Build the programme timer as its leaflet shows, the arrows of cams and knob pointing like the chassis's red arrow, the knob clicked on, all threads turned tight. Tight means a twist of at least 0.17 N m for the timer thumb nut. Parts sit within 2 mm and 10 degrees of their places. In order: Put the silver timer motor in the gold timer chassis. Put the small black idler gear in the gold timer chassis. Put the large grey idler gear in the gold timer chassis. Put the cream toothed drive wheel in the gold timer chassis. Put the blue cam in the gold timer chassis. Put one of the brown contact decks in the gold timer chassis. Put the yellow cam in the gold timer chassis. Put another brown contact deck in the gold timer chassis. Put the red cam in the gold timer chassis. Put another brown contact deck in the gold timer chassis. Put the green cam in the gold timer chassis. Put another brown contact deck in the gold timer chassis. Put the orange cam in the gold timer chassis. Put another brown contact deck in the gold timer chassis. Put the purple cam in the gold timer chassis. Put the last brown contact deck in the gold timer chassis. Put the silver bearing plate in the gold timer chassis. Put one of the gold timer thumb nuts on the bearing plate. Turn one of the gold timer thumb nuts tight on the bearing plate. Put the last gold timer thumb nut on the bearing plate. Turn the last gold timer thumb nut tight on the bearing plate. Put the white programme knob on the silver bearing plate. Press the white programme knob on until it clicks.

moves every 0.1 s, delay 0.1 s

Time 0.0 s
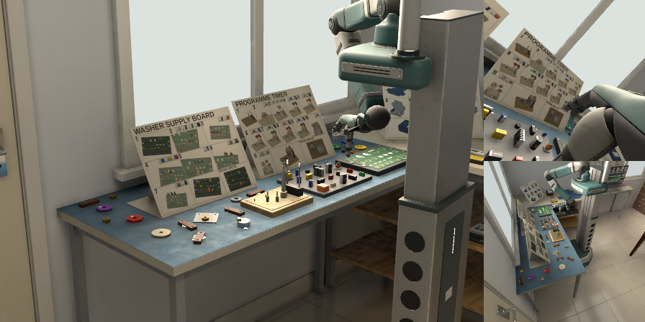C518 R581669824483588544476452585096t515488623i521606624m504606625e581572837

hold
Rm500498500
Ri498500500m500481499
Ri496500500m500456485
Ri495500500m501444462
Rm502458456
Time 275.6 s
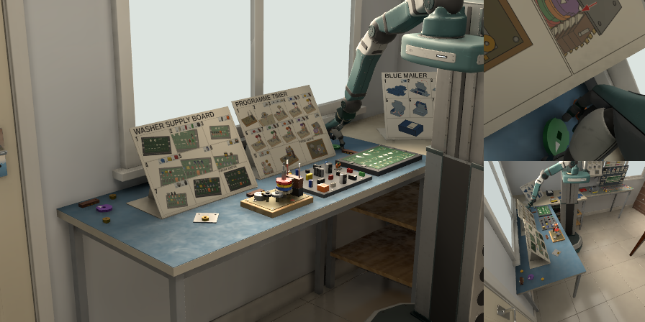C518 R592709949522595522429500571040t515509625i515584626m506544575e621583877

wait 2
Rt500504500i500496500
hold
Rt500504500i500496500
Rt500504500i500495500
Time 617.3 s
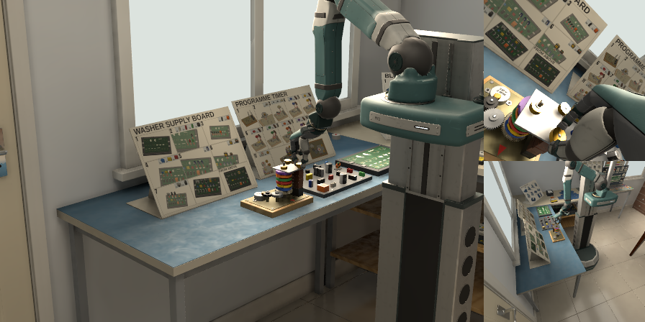C518 R543679799500600500445500583009t515530625i515562625m507544571e565539773

Ri499506500
Rt496497500i503504500
Rt489500500i510500500
Rt484505500i514495500
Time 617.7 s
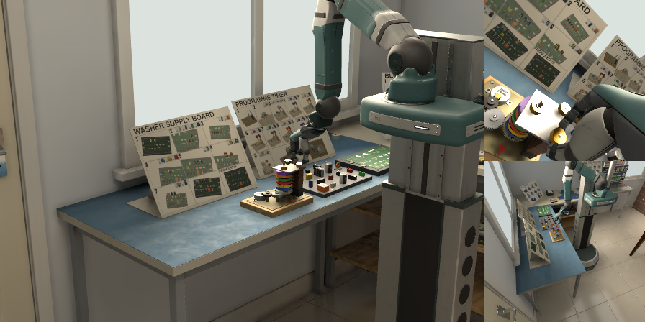C518 R543679798500600500445500583015t514526624i517568625m507544571e565538773

Rt486507500i513492500
Rt494509500i505491500
Rt505513499i497488497
Rt512516498i492484495
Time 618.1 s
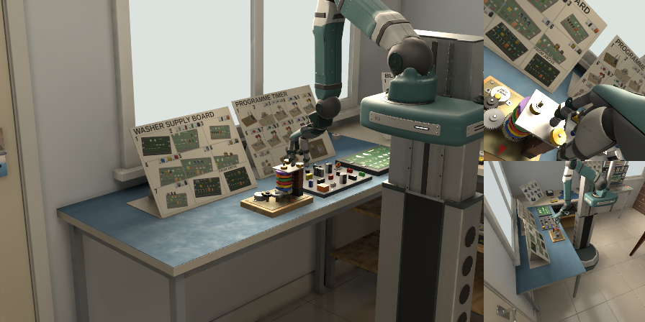C518 R543679798500600500445500583004t499533625i530559626m507544571e565538773

Rt515510499i494488496
Ri494490496
Rt513509498
Rt513510497i494489495
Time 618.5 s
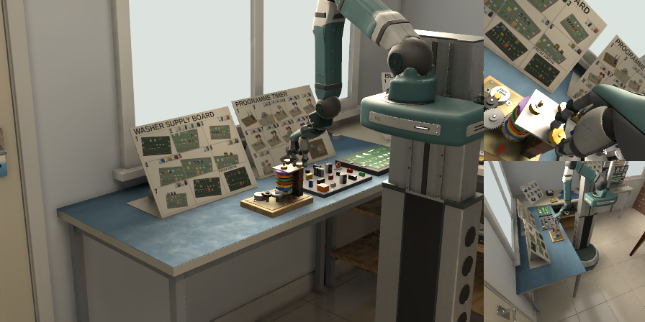C518 R543679799500600500445500583001t504535625i527557625m507544571e565538773

Rt513512496i494488495
Rt513513495i494488494
Rt513515495i495487494
Rt512516494i496486494
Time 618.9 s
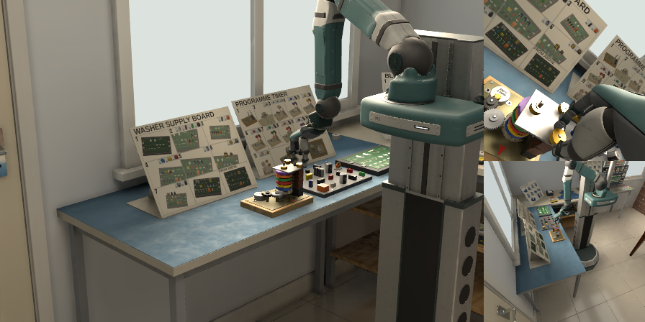C518 R543679799500600500445500583006t508531625i520561625m507544571e565538773

Rt511517494
Rt505499499i498502500
Rt502497500i499504501
Rt501495500i499506500
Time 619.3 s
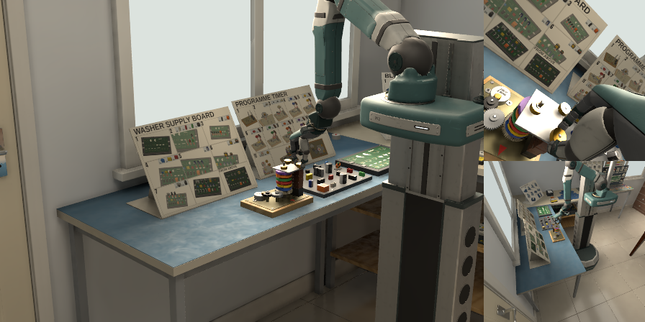C518 R543679798500600500445500583010t516529624i515563625m507544571e565539773

Rt498496500i501504500
Rt491498500i507501500
Rt486503500i513497500
Rt484507500i514493500
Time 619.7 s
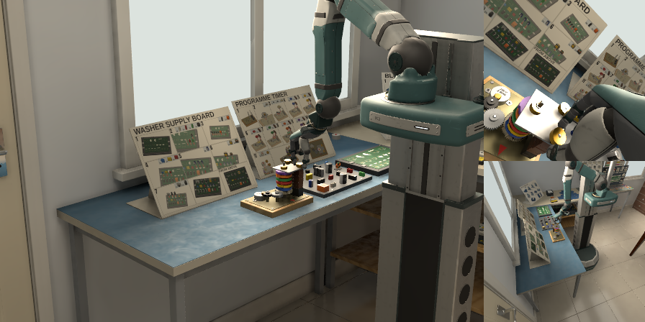C518 R543679798500600500445500583016t511525625i519567626m507544571e565538773

Rt491509500i509492500
Rt501512499i500489498
Rt510515499i493485496
Rt513515497i492484494
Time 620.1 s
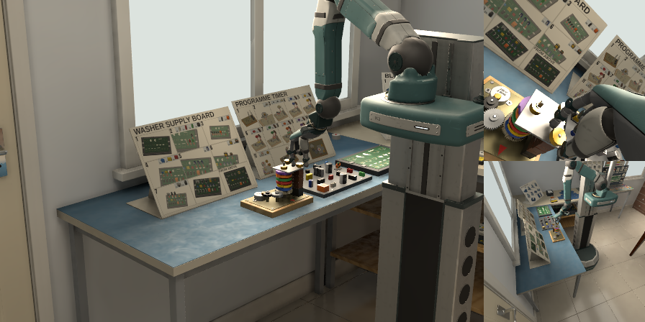C518 R543679798500600500445500583000t501535625i529557625m507544571e565538773

Rt514509499i494489496
hold
Rt514510498i494489495
Rt514511497i494489495
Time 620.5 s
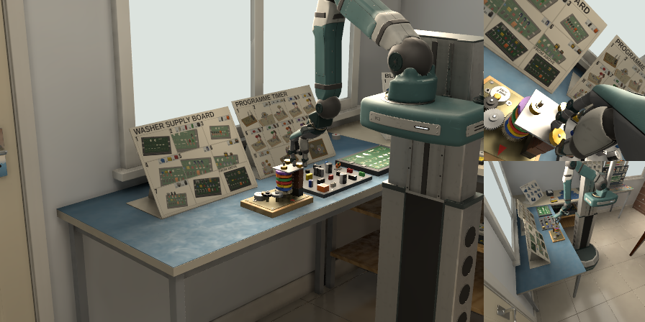C518 R543679799500600500445500583001t504535625i526557625m507544571e565538773

Rt514512495i494488494
Rt514514495i494487494
Rt513515494
Ri497485495
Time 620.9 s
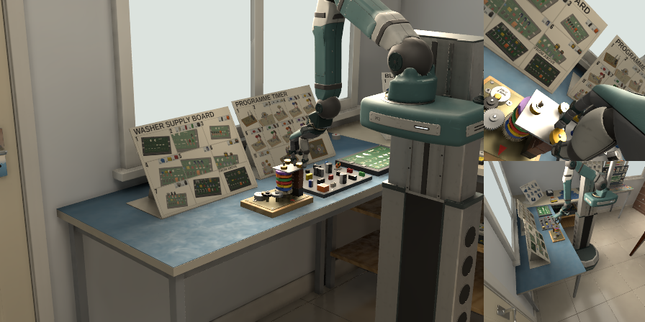C518 R543679799500600500445500583007t510531625i520561625m507544571e565538773

Rt509518494
Rt503498500i498503500
Rt501495500i498506500
Rt500495500
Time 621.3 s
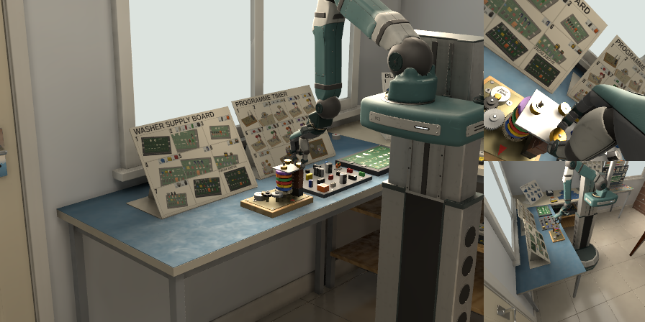C518 R543679798500600500445500583010t516529625i516564626m507544571e565539773

Rt494497500i504503500
Rt488501500i511499500
Rt485506500i515494500
Rt488508500i512492500
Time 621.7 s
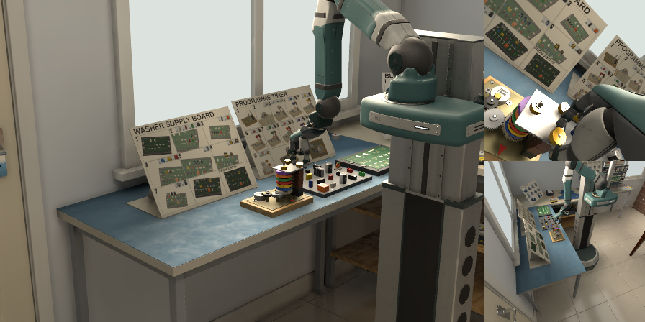C518 R543679798500600500445500583015t507526625i522567626m507544571e565538773

Rt497510500i504491499
Rt507513499i496487497
Rt513516498i492484495
Rt514509499i493489496
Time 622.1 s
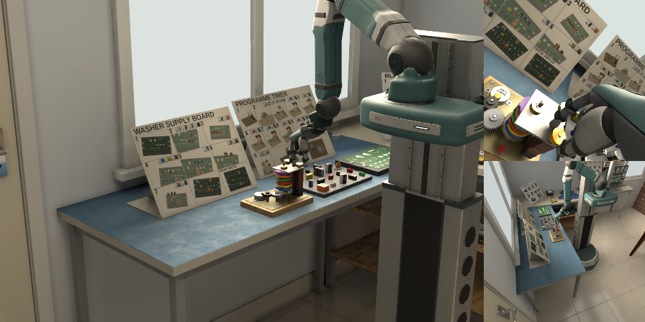C518 R543679799500600500445500583000t502536625i529556625m507544571e565538773

hold
Rt513509498i494489495
Rt513511497i494489495
Rt514512496
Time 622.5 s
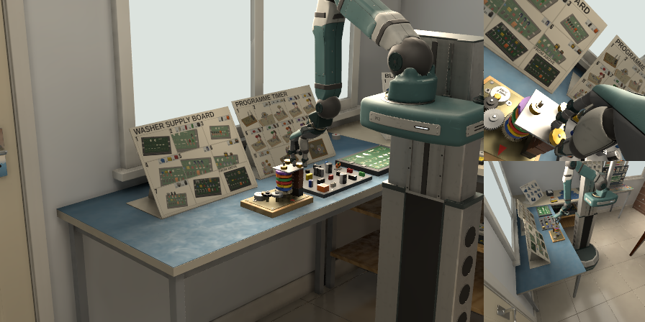C518 R543679799500600500445500583002t505534625i526558626m507544571e565538773

Rt514513495i494488494
Rt514515494i495487494
Ri496486494
Ri498485495
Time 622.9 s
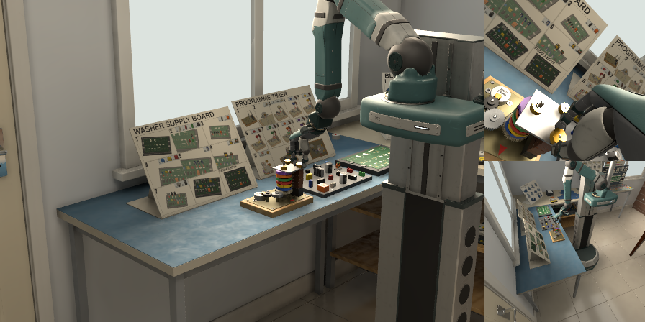C518 R543679798500600500445500583007t511531624i518561625m507544571e565539773

Rt505498500i497502500
Rt505496500i498505500
Rt504495500i498506500
Rt498496500i502504500
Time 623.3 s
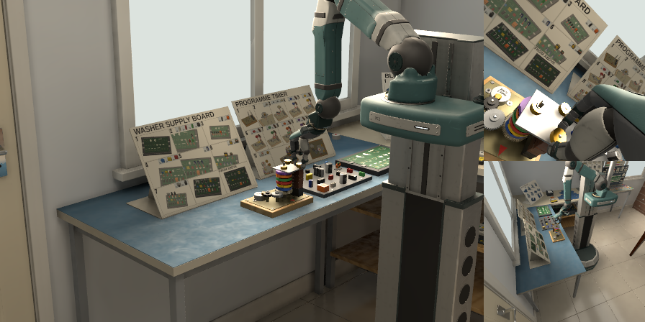C518 R543679798500600500445500583012t515528624i515565625m507544571e565538773

Rt490499500i508501500
Rt485504500i514496500
Rt485508500i513493500
Rt493509500i507492500
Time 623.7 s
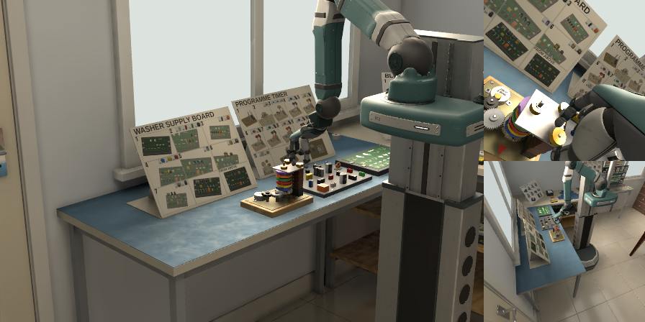C518 R543679798500600500445500583013t504527625i526565626m507544571e565538773

Rt503512499i498489498
Rt512515498i493485495
Rt512515498i492485495
Rt513508499i494490496
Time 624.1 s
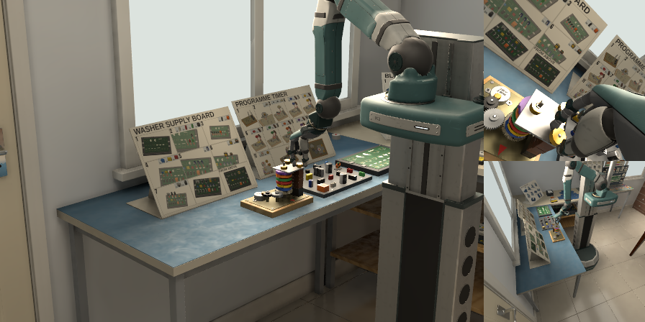C518 R543679798500600500445500583000t502537624i528556625m507544571e565538773

Rt513508498
Rt514509497i495489495
Rt515511497i495489495
Rt515512496i495489495
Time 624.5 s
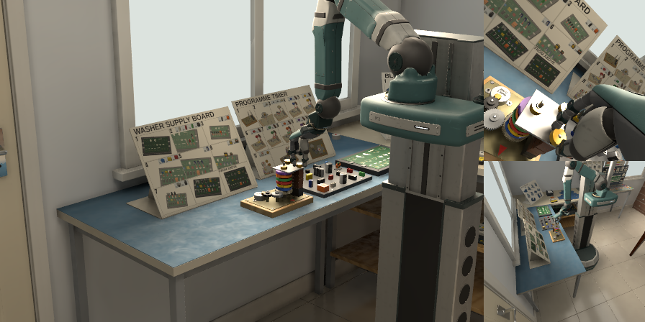C518 R543679798500600500445500583002t504535624i525558625m507544571e565538773

Ri495488495
Rt515514495i495487495
Rt515515495
hold
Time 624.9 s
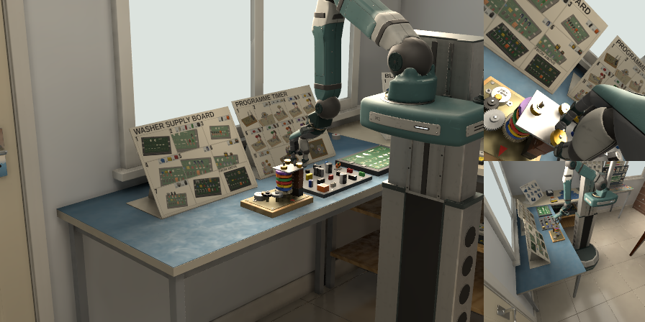C518 R543679798499600500445500583006t506532624i518560625m507544571e565539773

Rt510510497i500491497
Rt509500499i499501499
Rt508494501i498507500
hold
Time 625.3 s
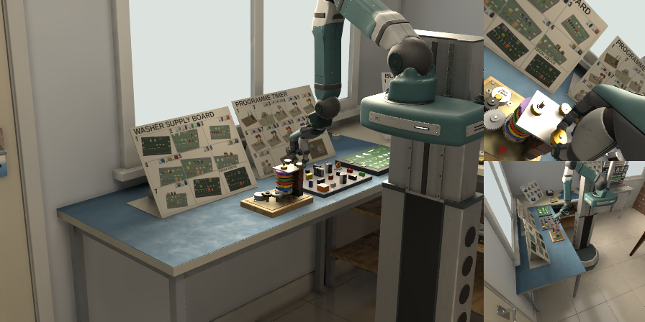C518 R543679798500600500445500583010t511529624i516563625m507544571e565539773

hold
Rt500498500i500502500
Rt499499500
Rt500501500i500499500
Rt500501500i500501500m500500502
Rm499500502
Ri500501500
R501500501502495497500t500498500i500501500m500500501
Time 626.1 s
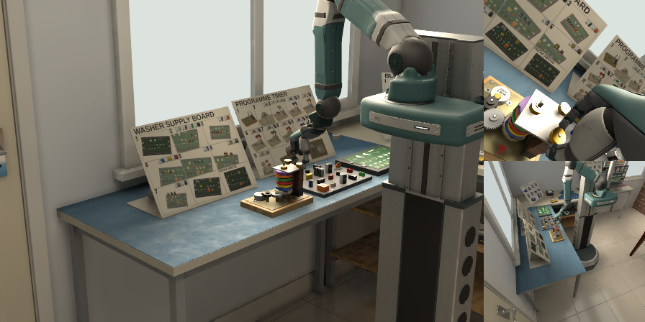C518 R543679799500600500445500583016t515525625i515569626m506544573e565538773

R502500503506487492500m500499501
R502499503509481489500
R499499501511478488500
R498499498512478489500
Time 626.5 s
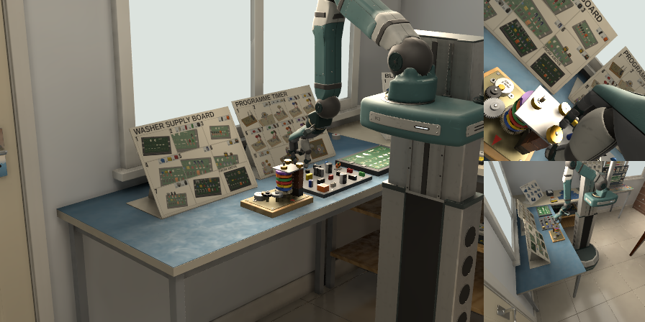C518 R544679800509599508432500573018t515524625i515569626m506544574e565538773

R498499497513479490500
R498499498510485493500
R499500499505493497500
hold
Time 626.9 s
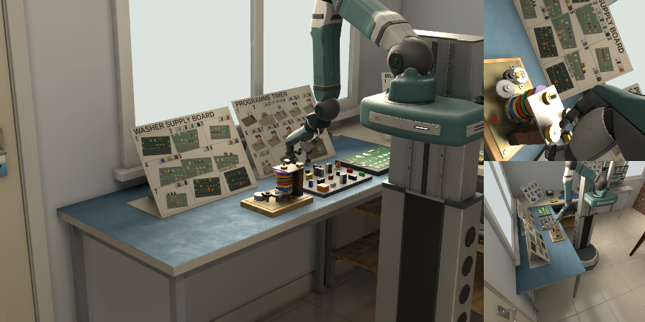C518 R544678800517594529414500551018t515523625i515569626m506543574e563539772

hold
hold
Rt513513500i505492501
Ri505490500
Rt510512500i504489499
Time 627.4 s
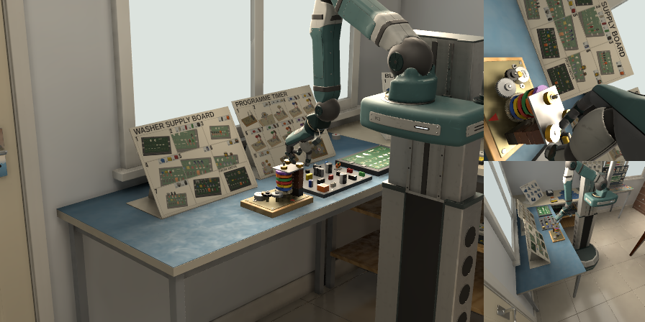C518 R544678800517594530413500550016t518525625i516568626m506543574e562539772

Rt508516497i502486496
R499500500t506522494i501485495
Rt504526492i501484494
Rt502526492i500483494
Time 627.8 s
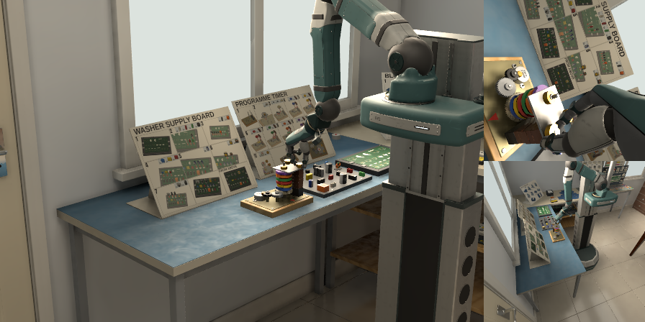C518 R544678800517594530413500550007t527530627i522562626m506543574e562539772

hold
Rt502526492i498484494
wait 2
R499501501491513506500
R500502502483527513500
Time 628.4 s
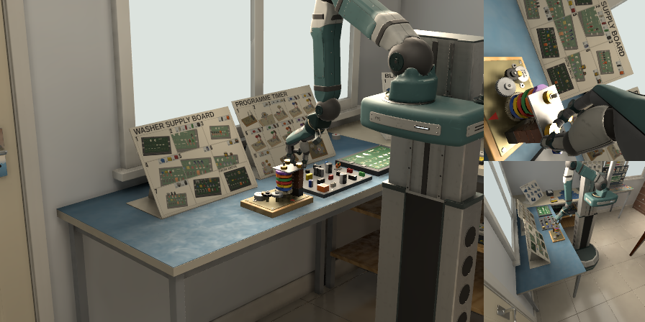C518 R544678800517594528414500551007t526531627i525562626m506543574e563539772

R502502503482533517500
R503503502484535518500
R504503501487535520500
R505503501489534521500
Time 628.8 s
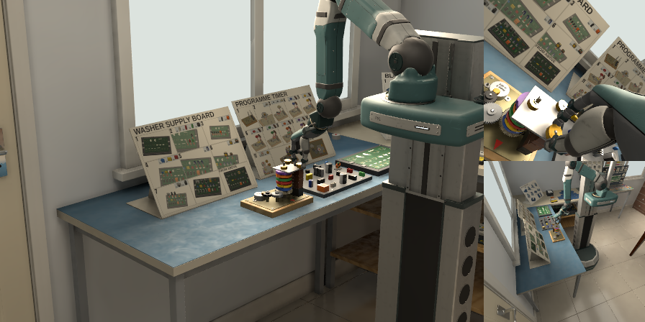C518 R545679799499600499447500585006t519532627i525562626m506543574e566538773

R506503500492532522500
R506503499494528521500
R504503500497518514500
hold
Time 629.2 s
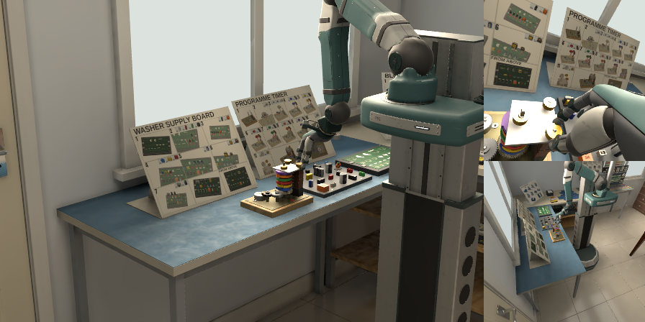C518 R546680798468595495487501599004t515535626i526564627m506543574e567542776

hold
hold
R499500502t507501499i498491497
R499500503501499499500t499500500i500501500
R496499504502490492500t500498500i501502500
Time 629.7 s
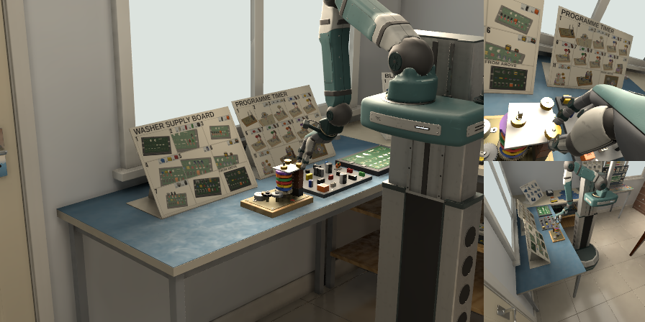C518 R546680798466594496489501599004t515535626i526564627m506543574e567543777

R494498505504480485500t501498500i502505500
R493498504506475482500t502488499i500510500
R494498503507473482500t502488498i494507500
R495499501509473483500t502490497i492502500
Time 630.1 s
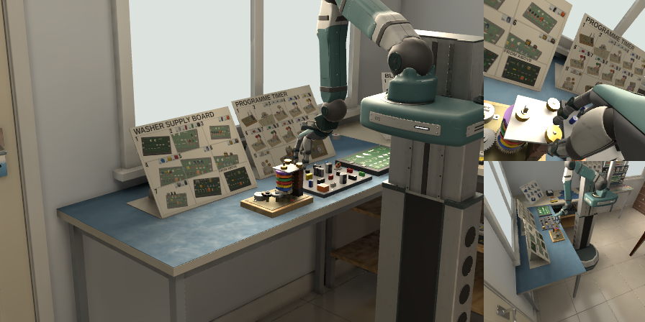C518 R545679800489599496461499592017t515526626i527571626m506543574e566539774

R496499499510473484500t500498498i492498499
R496498498512473485500t499503500
R496499498513474486500i496498499
R497499497513476488500
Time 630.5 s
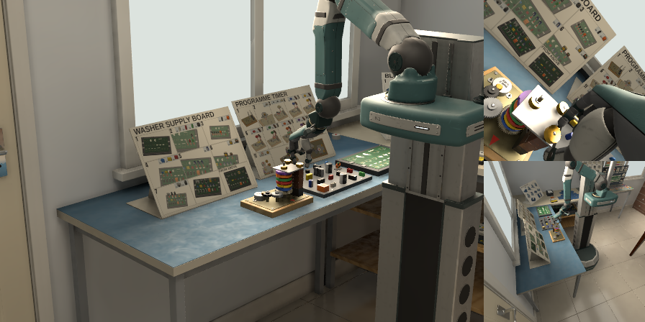C518 R544679800511599512428499570020t515522624i518570626m506543574e564538772

R498499497513479490500
R498499498508487495500i499500500
R499500499503496498500
hold
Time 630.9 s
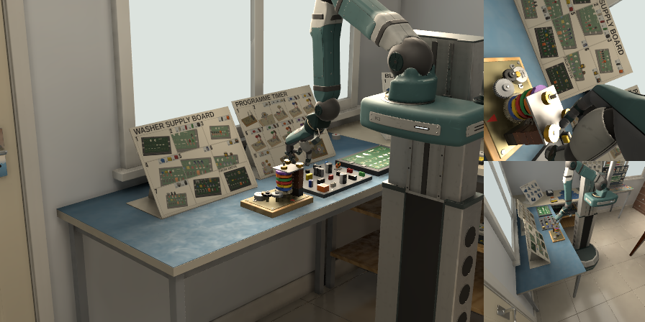C518 R543678800517594530414500550018t515523625i516570625m506543574e563539772

hold
R500501498
R500501497
R500500498500500500500
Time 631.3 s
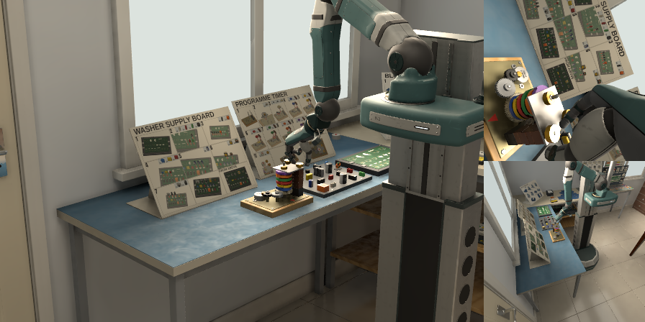C518 R543678800517594530413500550019t515523625i515570625m506543574e562539772

hold
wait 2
Rt513513500i505492501
Ri505491500
Rt511512500i504489499
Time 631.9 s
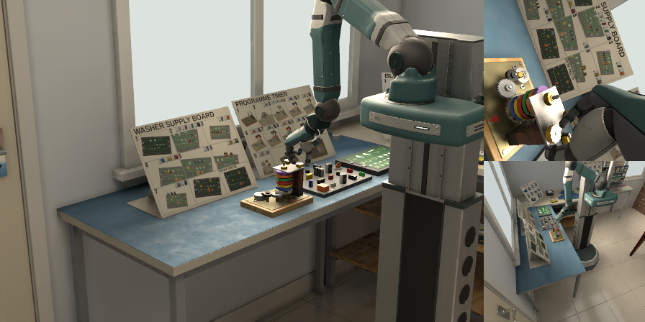C518 R543678800517594530413500550016t517525625i516569626m506543574e562539772

Rt509516497i502487497
Rt506522494i502487497
Rt503526492i501486496
Ri500485495
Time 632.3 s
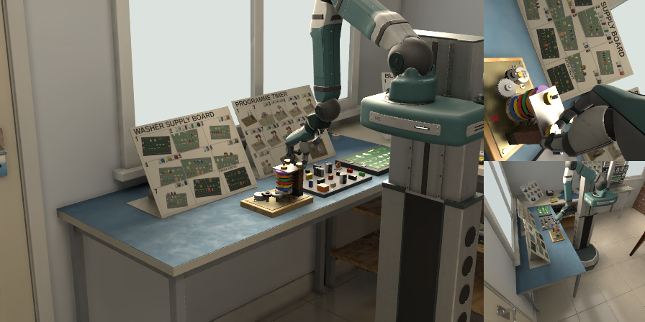C518 R544678800517594530413500550007t527531627i522562626m506543574e562539772

Rt501526492i498483494
hold
hold
R499502501491513506500
R500503503483527513500
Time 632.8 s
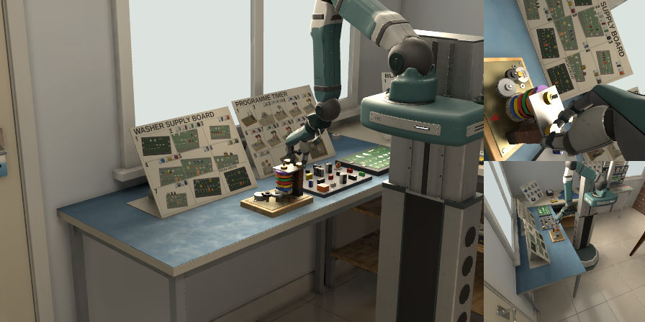C518 R544678800517594528414500551006t527532627i524562627m506543574e562539772

R502503504482533517500
R503503503484534518500
R504503502487535520500
R505503501489535521500
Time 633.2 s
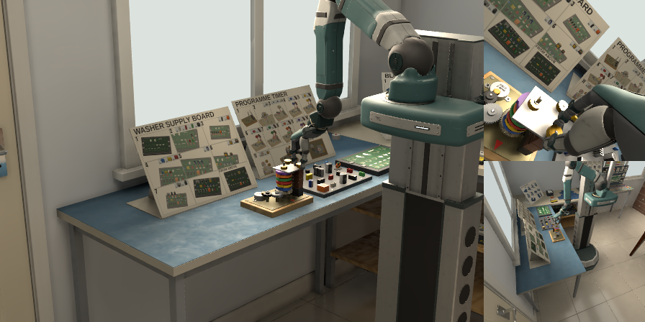C518 R545679799499600499447500585007t522531627i524562627m506543574e565538773

R505503500492532522500
R505503500494528521500
R503503500497517513500
hold
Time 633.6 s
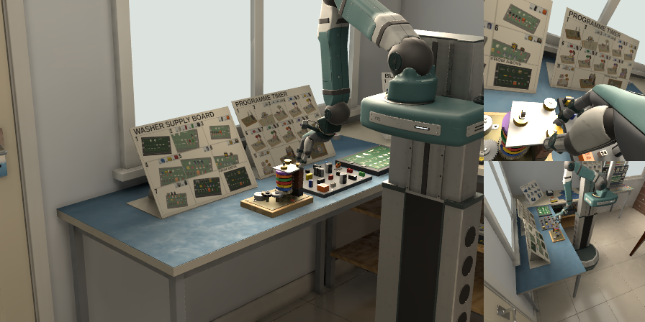C518 R545680799468595495487500599006t522532627i524563627m506543574e567542776

R500501502500501501500
hold
Rt504505498i497487496
Rt501502500i499495499
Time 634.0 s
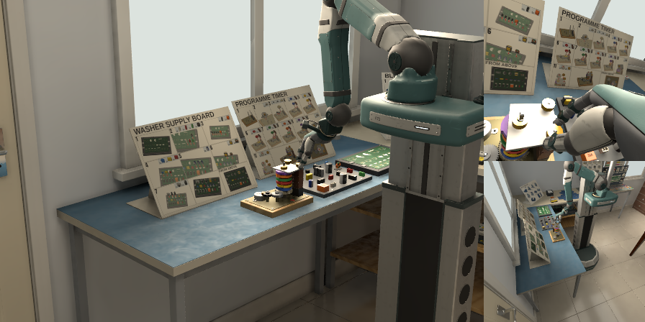C518 R545680799466594496489500599007t523531627i524563627m506543574e567544777

R500501502500499499500t500499500i501501500
R498500502502490492500t500499499i501505500
R496499503504480484500t500498499i501507500
R495498503505475481500t496489497i497514499
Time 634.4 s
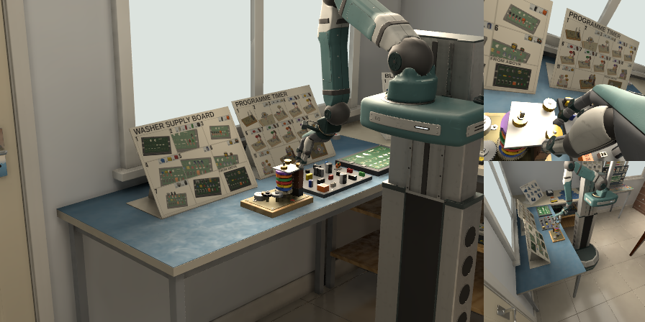C518 R545680799474596495480499598011t523528627i525564626m506543574e567543777

R495499502507474482500t493491497i494515499
R495499501509473483500t493495497i492510499
R496499499510473484500t496502499i493498499
R496498498511473485500i496494500
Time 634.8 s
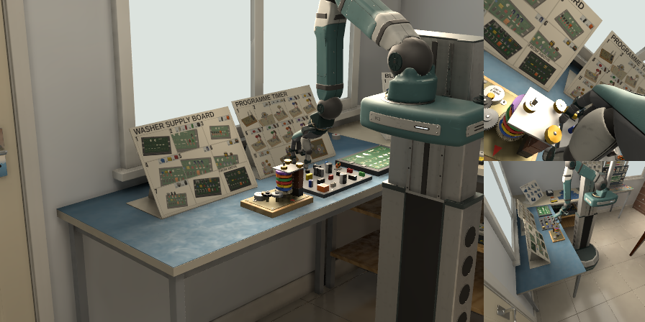C518 R544679800501600502444499583026t516520624i518578625m506543574e566539774

R496498497513474486500i498493501
R497499497514476488500t500502500i500496500
R498500497513479490500
R498500498508487494500i500499500
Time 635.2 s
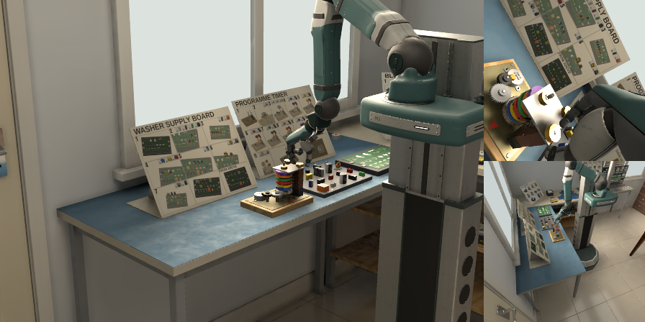C518 R544679800516596524417499556019t516523624i516571625m506543574e563539772

hold
hold
hold
R500500499
R500499498
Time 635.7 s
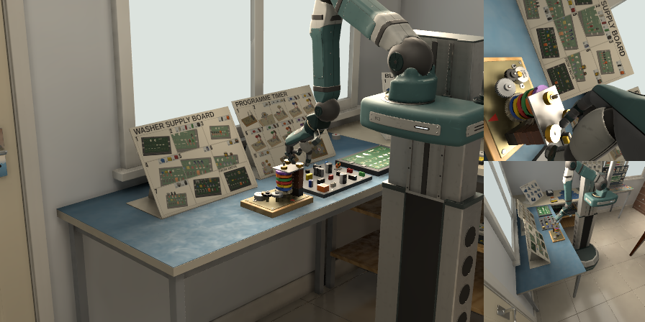C518 R543679800517594530413500550019t516523624i515571626m506543574e562540772

hold
hold
hold
Rt513511501i505492501
Rt512511501i504490500
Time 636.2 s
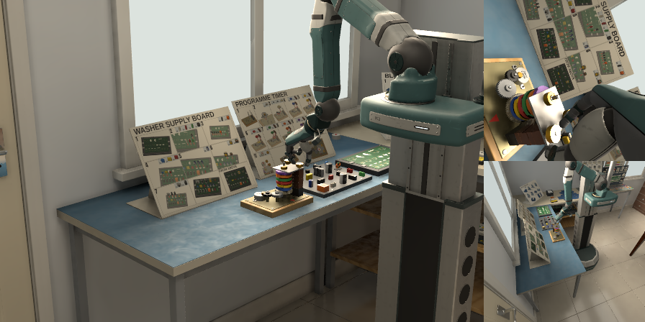C518 R543678800517594529413500550018t516524624i516570626m506543574e562539772

Rt510512501i504488499
Rt507516498i502486497
Rt506520495i502485495
Rt504526492i501483494
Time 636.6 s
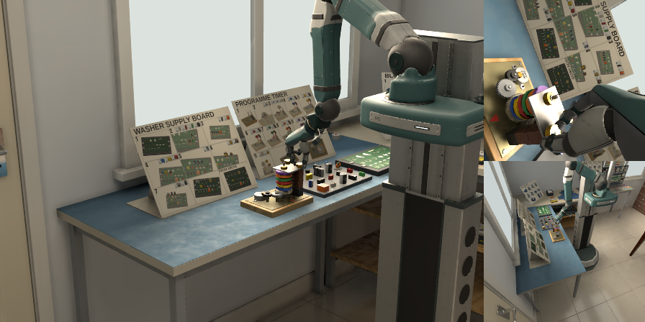C518 R544678800517594529413500550008t527530627i521562627m506543574e562539772

Rt502526492
R499501499
hold
hold
R500502501492513506500
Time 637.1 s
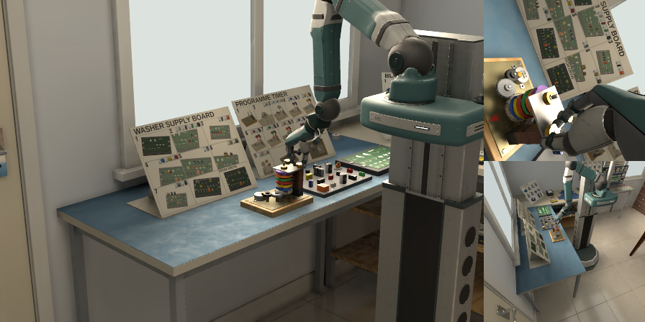C518 R544678800517594529413500550007t527531627i525562626m506543574e562539772

R501503503484526513500
R503503503482533517500
R504503503484534518500
R504503502487534520500
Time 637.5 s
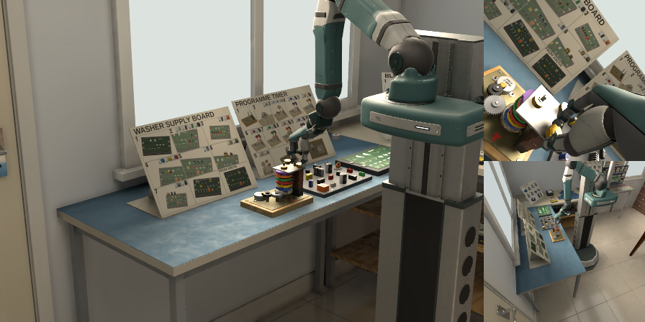C518 R545679799502600502442499581007t522531627i526562627m506543574e565538773

R505503501489534522500
R506504501492532522500
R507503500494528521500
R505502500497517514500
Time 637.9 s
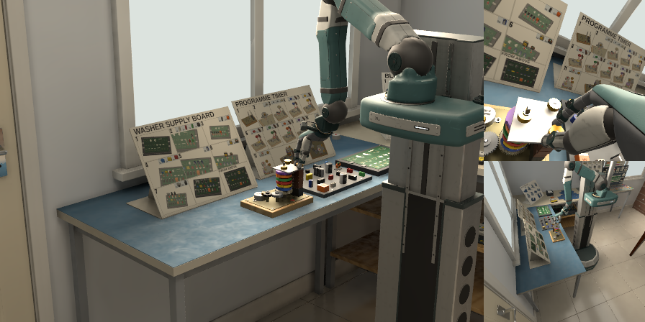C518 R545680799474596495479499598005t527533626i526562626m506543574e566541776

R503501501
hold
hold
Rt501503499i498492497
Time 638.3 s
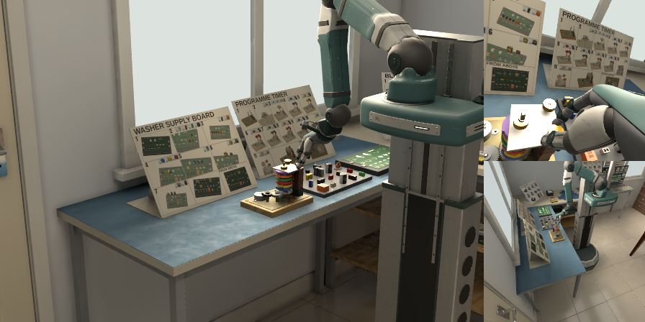C518 R545680798466594497489499599005t527533627i526562626m506543574e567544777

R502500502500499499500t499500500i500500501
R501498503501491491500t500498500i501502500
R499497504502481484500t500498499i501505500
R497498504505476481500t496490498i500510499
